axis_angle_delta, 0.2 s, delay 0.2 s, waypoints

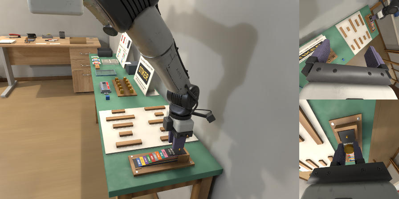R 349 -488 62, 0 0 -100, 0 -100 0, 24. L 362 35 372, 29 -61 -74, -67 -68 30, 94. Base. Camera 84 -975 465, 29 86 -42, 95 -29 6

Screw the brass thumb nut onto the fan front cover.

right position: 1.2 0.1 -0.1; rotation: -0.13 0.85 -0.51 0.2; gripper: 1.5
left position: 0.0 0.0 -0.1; rotation: -0.10 0.06 0.99 0.4
base: 0.0 0.0 0.0
